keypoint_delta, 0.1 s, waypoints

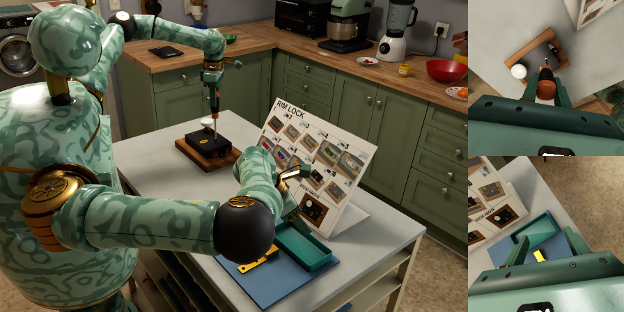R 162 623 738, 56 81 16, 26 1 -97, 70. L -67 561 1305, 0 100 -1, -19 -1 -98, 28. Base. Camera 797, 0 52 86, 100 0 0

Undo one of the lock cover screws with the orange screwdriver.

R502501501499500499498501499 L500504500517500530478500469 B500500500
